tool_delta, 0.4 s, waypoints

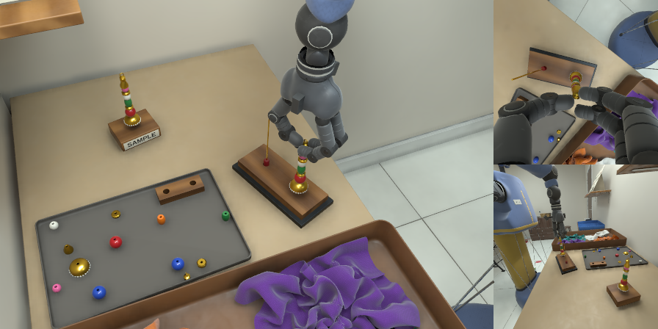R 111 650 620, -1 100 0, 79 0 -61, 3, tips 0 -14 159, 15 13 161, -15 9 159. Base. Camera 820, 1 75 66, 100 -1 0

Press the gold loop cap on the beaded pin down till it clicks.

R500500500500500500502t500498500i500502500m500502500 B500500500
